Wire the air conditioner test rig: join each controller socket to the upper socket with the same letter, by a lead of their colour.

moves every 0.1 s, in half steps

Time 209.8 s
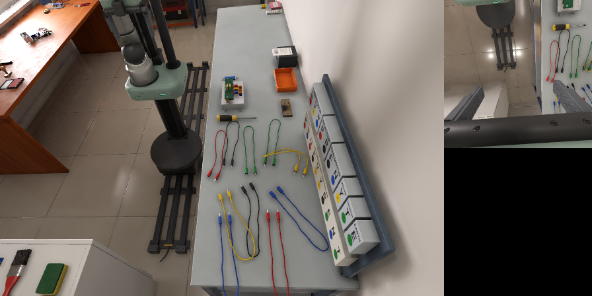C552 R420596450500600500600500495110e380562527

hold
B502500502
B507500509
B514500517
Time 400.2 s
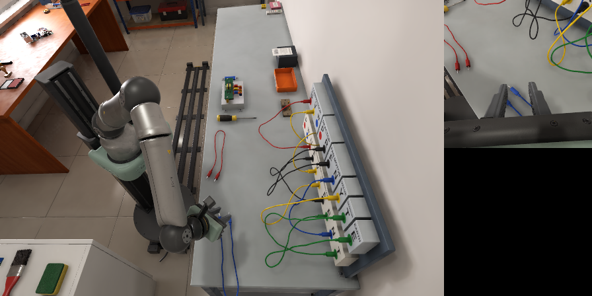C552 R482690329544571556578500438033e439596373

R436568468521464485500
R443572475521468487500
R457564484517478491500
R470550492510486495500e483544451
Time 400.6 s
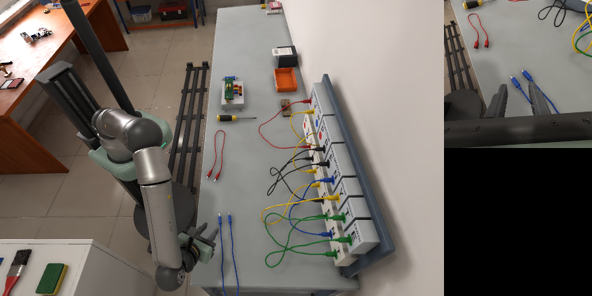C552 R471704325536558573590500456033e438614354

R486528499e484518471
hold
R500500502500500500500
R500500500
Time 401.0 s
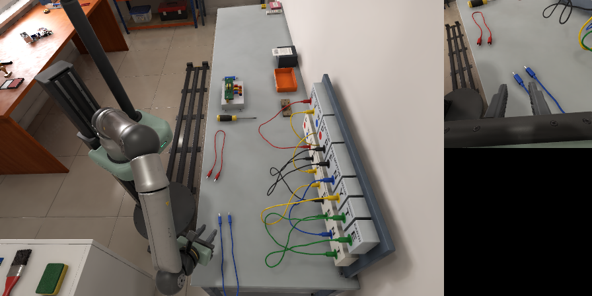C552 R470706325535557574590500457033e436616351

R502502502500498500496
R509508521500488500500
R516516539500476500500e514506509
R521526551500470500500e514510507
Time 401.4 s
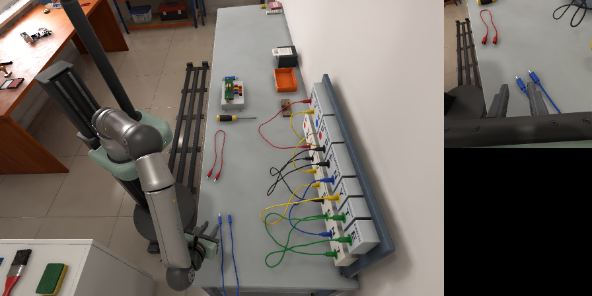C552 R472708329528557577594500466029e438617352

R521536553500470500500e521518511
R521548549500478500500
R520556541500488500500
R513552525
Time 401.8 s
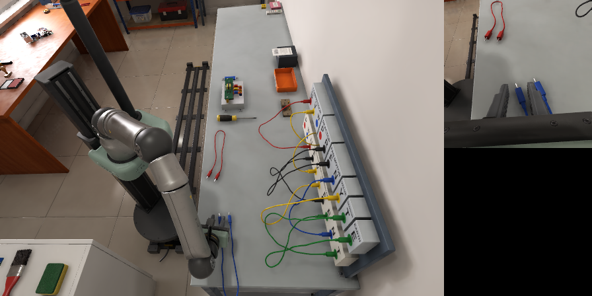C552 R476720340514557581598500482029e443623354

R505540510
R502524502
R500512500
R500504500
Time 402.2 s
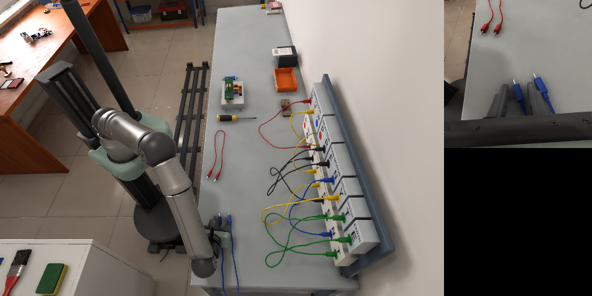C552 R477724341515557581598500482029e444627353

hold
R500500498500500500471
hold
R500500500
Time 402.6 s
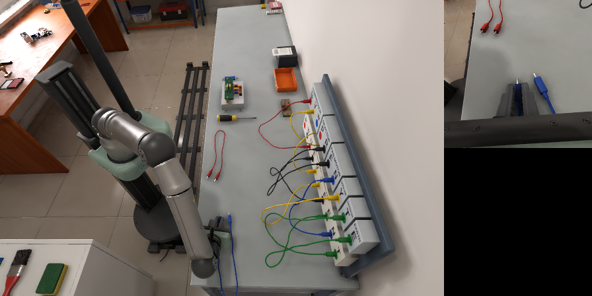C552 R477724341515557581598500482011e444627353

hold
hold
hold
R502474506
R503446514500502500500
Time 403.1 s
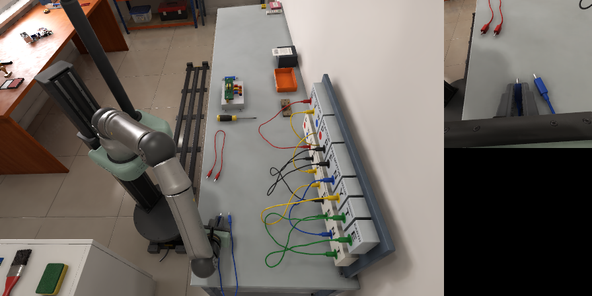C552 R477722341515557581598500482011e444625353

R506424536500510502500
R511414561502520506500
R518416579502528508500
R521428587504534508500e482406575
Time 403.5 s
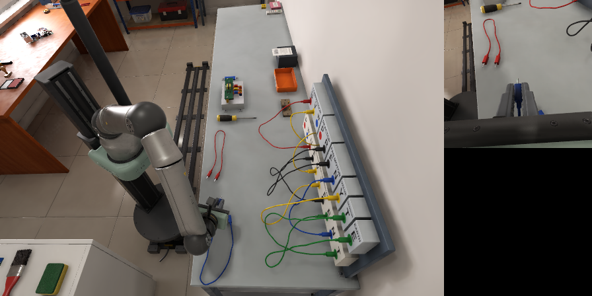C552 R479705353524558578595503468011e441605365

R525440592506538508500
R527446594506540508500
R531452594506540508500
R535458596506540508500
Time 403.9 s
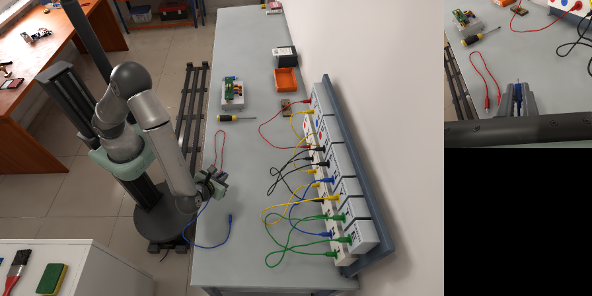C552 R484694371541557571583510445011e434587381

R539464596508540506500
R541468594508540506500
R547472593508540506500
R551476591508540504500e470468566
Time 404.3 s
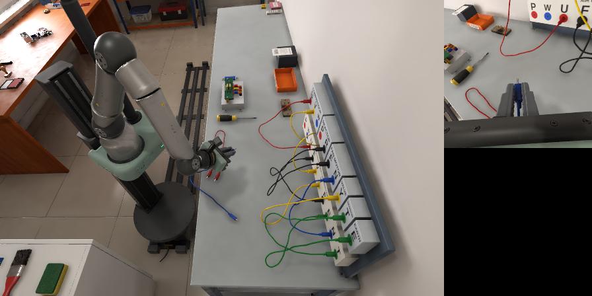C552 R495686395560556557558519421011e425576396

R555482587508540504500
R561488586508542504500
R572494580510542503500
R580502575510540503500
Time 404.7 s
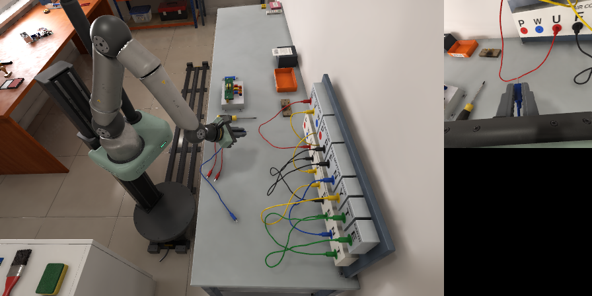C552 R508683414573555540531526408011e422573408

R589512563510540503500
R597518554508538500500
R606526538506534498500
R613534522506528498500
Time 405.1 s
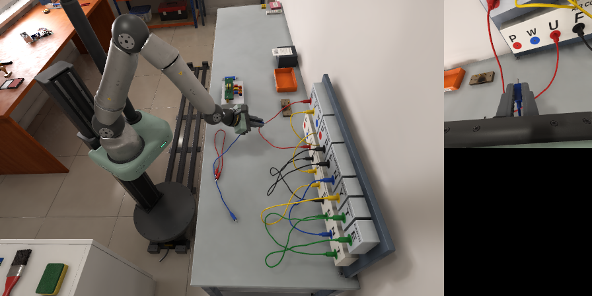C552 R525686426580555524507532406011e432579420

R616542503504518498500
R615548486
R612552470
R604550462
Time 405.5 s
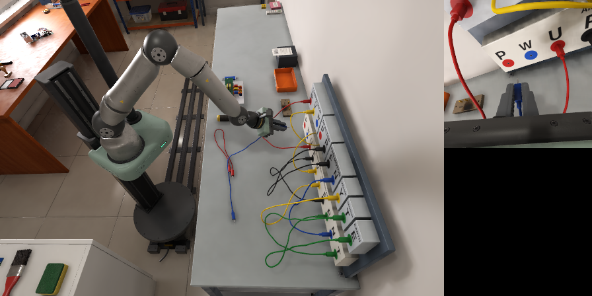C552 R550696427582554517496535406011e449594422

R580540464
R552526471
R527512481
hold
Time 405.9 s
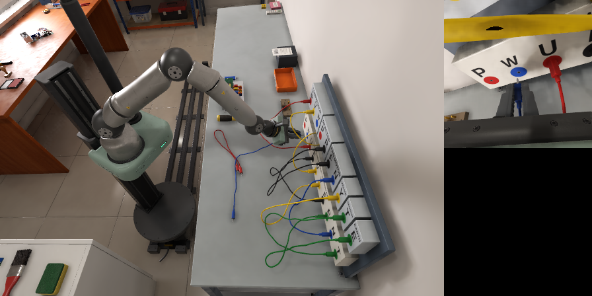C552 R565703420583554517497535406011e457604417

hold
hold
hold
R504500498
R510500499
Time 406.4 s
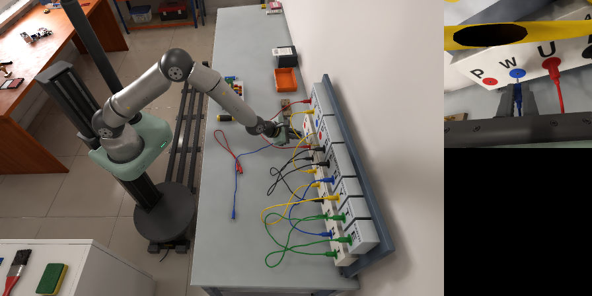C552 R566703420583553517497534406011e457604417

R512500499
R512498499
R512498499
R512500499
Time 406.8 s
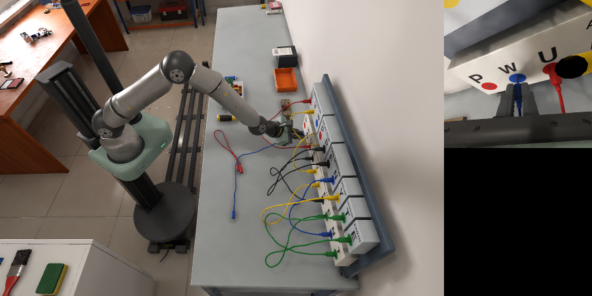C552 R568703420583554517497534406011e458606416

R512500499
R512498499500502500500
R514498499
R516498499
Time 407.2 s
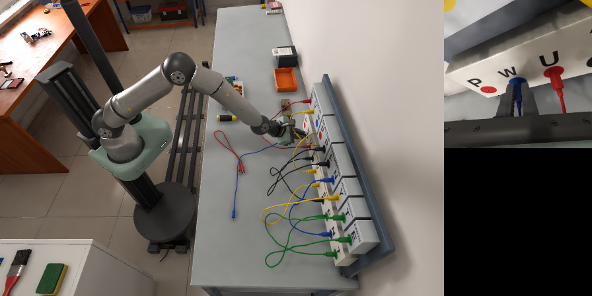C552 R570704420582554516496534406011e459607415

R518498499
R520500497
R520500497
hold
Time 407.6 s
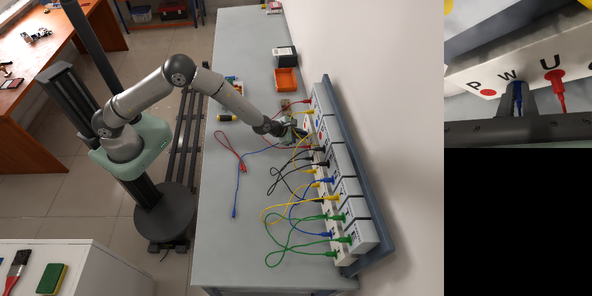C552 R571704420582555516496534406011e459608414

hold
hold
hold
R508500498
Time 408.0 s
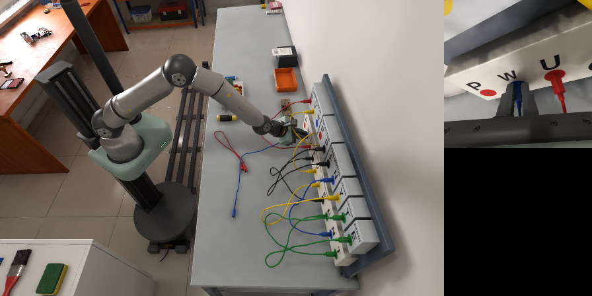C552 R571704420582555516496534406011e459608414

R502500498500500498514
hold
R500500498
hold
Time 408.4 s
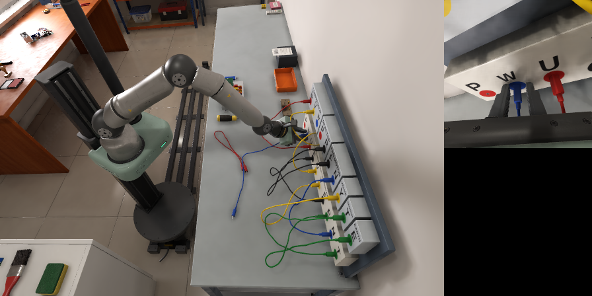C552 R571704419583554517496535406025e459608414

hold
R500498500
hold
hold
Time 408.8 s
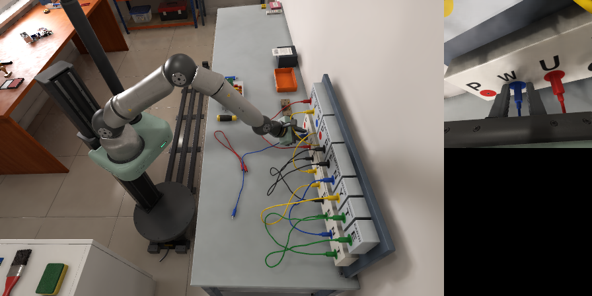C552 R571703420583554516496534406025e459608415

hold
R490494499
R478486497
R462476494
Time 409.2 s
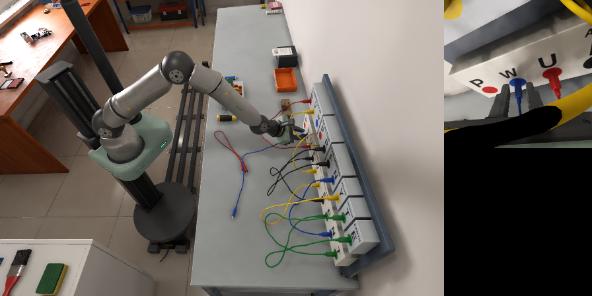C552 R568701419583554516496534406025e458605415

R448470491500500500511
R422472496
R400478498
R388480496498504504500
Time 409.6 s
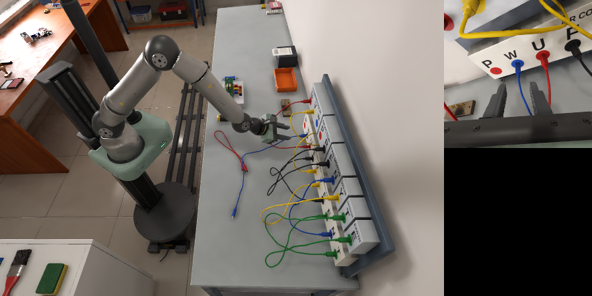C552 R549695418583554516496534406036e449593417

R382482491497508510500
R381484483497512516500
R383486473495518520500
R390490464495522524500
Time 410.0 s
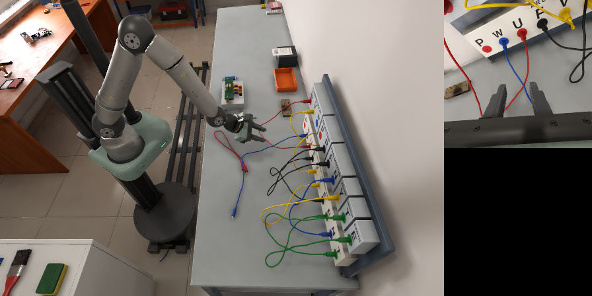C552 R524692413577564505482530406036e433580421

R396492456497526526500
R405496445497532526500
R413500437495538526500
R426506430493542522500
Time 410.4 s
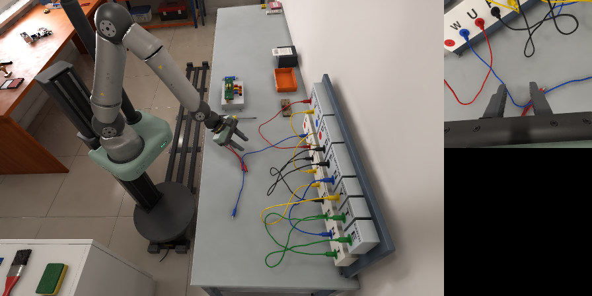C552 R506691402565575488458523412036e420572424

R438510422491546516500
R449516417487548509500
R459518416482550503500
R467522414474550499500
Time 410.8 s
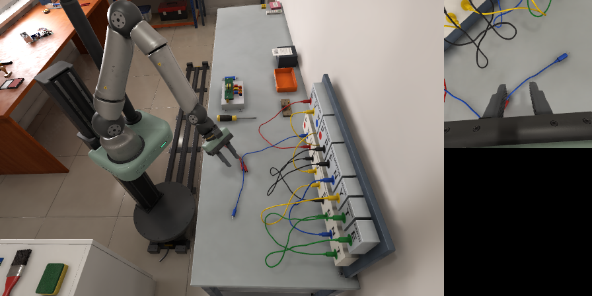C552 R493695382549576457425511434036e422576441

R471524416468548494500e565604632
R473532418466544494500e571632624
R474540422468538494500e572654612
R479542439474528497500e560636573
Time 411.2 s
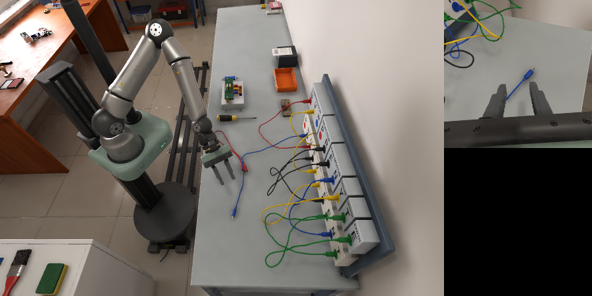C552 R487702365534561429409502458036e436602466

R480536457484518499500e540594538
R487522477492508500500e521550515
R496508494
R500502500
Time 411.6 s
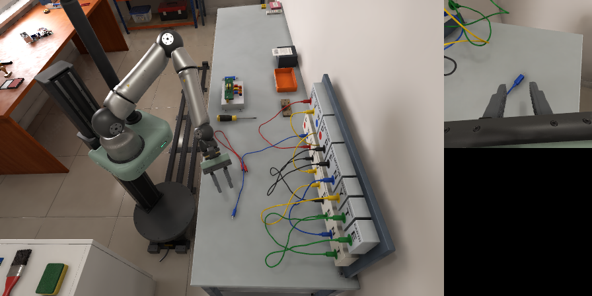C552 R485706361530557424407500463036e442615471

hold
hold
hold
R509508478500502500500
R519518455500504500500
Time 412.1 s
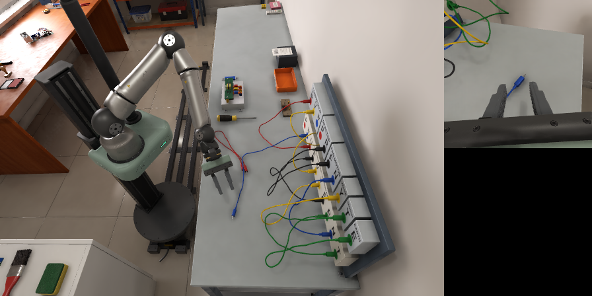C552 R486707358529557423407500464036e443616470

R521530443500506500500
R519538447
R519550453500502500500
R514556463
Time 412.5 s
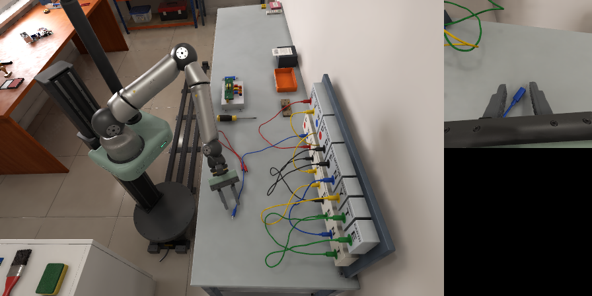C552 R490715348527557423406500467036e454623459

R509548478
R503536490
R500522498
R500512500
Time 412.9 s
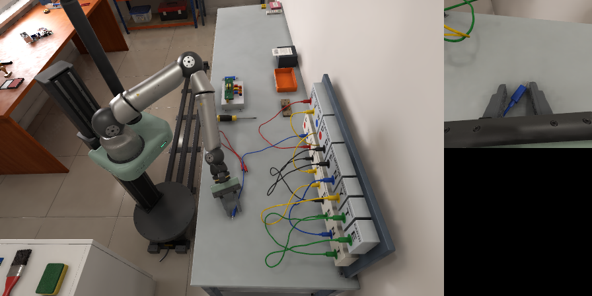C552 R491724345527557423406500467036e459630456

hold
hold
R500500500500500500464
hold
hold
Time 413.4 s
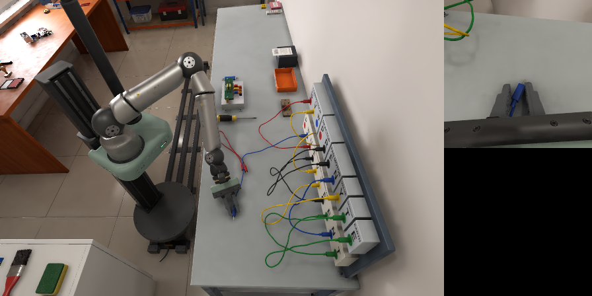C552 R491724345527557423406500467011e459631456

hold
hold
hold
hold
R502474502
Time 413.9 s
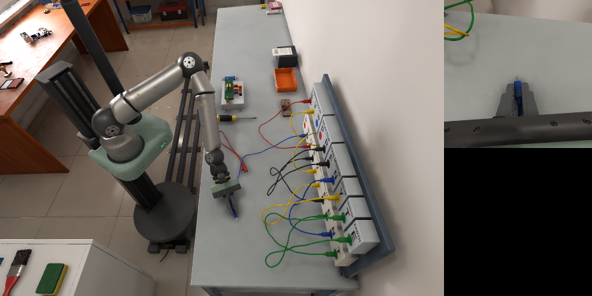C552 R491724345527557423406500467011e459631456

R502446504
R503416512502496500500
R509398521500492502500
R516392533500482500500e438396506
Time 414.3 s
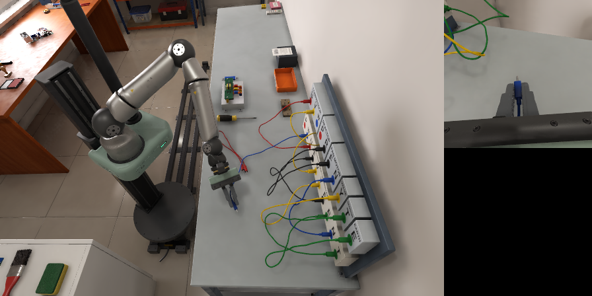C552 R492707347529558424407500464011e452616458

R522396541500472500500e428388494
R525404548500466500500e423394488
R533412558500464500500e419402483
R538420564498462500500e419412475
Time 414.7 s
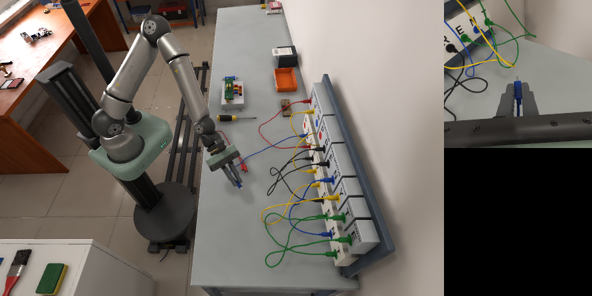C552 R498686359547558433418500442011e435592456

R540426566498458500500e420420465
R546434571500456498500e426430456
R552442573502456498500
R558450573500456500500
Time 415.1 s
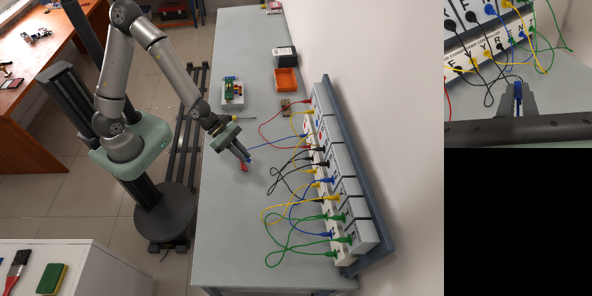C552 R508671374566557452441500419011e418577447

R562458574500456500500e467464444
R570466574502458500500
R576472572502458500500
R584480569500460498500
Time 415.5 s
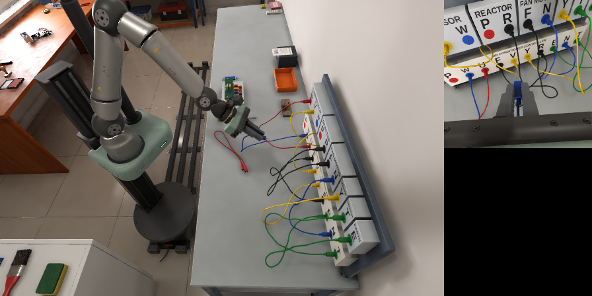C552 R521664389577558472466500406011e415571434

R590490565500462498500
R599502556502468500500
R606512542502476500500
R610524530500486500500
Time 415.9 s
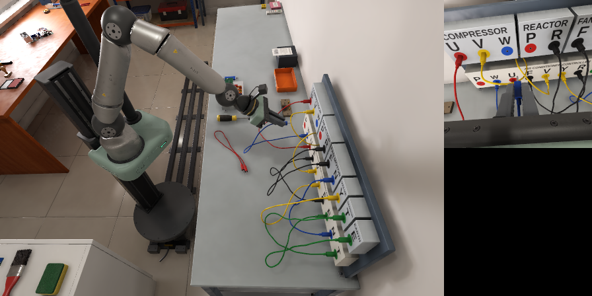C552 R544662403582557494493500400011e426575422

R607532520
R582530507
R552524499502500500500
R526514497
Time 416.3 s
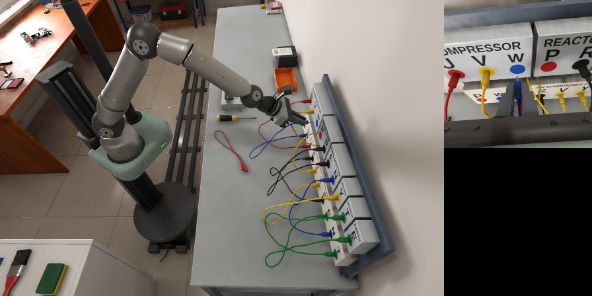C552 R562667406582557497496500400011e439584418

hold
hold
hold
R500502500
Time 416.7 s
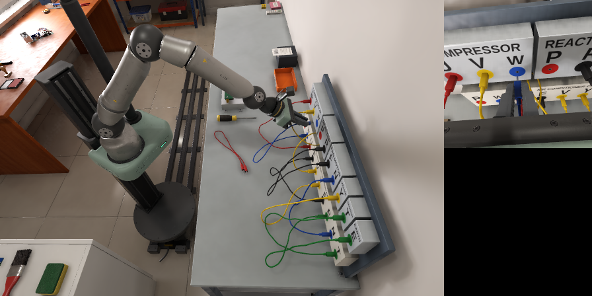C552 R563668405582557497496500400011e440585418

hold
hold
hold
R502500500
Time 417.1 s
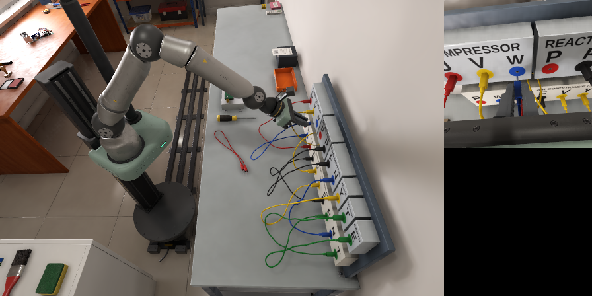C552 R563668405582557497496500400011e440585418

R506502500
R510502499
R512500499
R510500499
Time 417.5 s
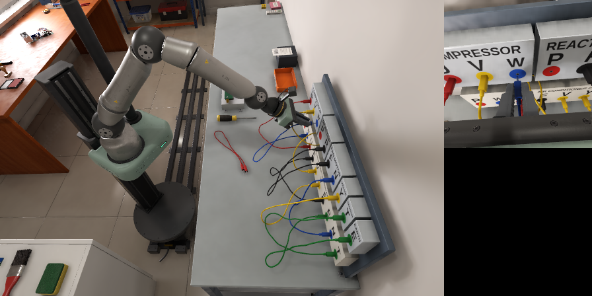C552 R565668405582557497496500400011e442586417

R510502499
R512500501
R514498501
R514500501
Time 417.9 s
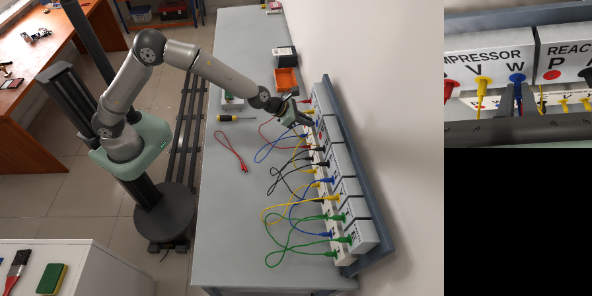C552 R567669405582558496496500400011e443587415

R514500499
R516500499
R520500499
R522500499
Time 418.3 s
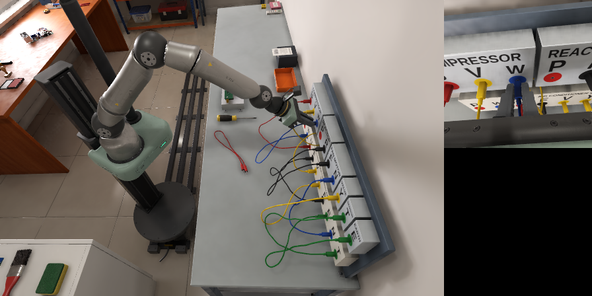C552 R568668405581558497496500400011e444588412

hold
hold
hold
hold
R518500499
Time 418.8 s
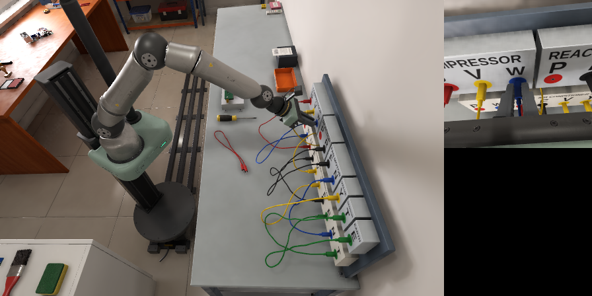C552 R569668405581558497496500400011e444588412

R522500499
R524500499
R504502500500500500500
R504502500500500498500
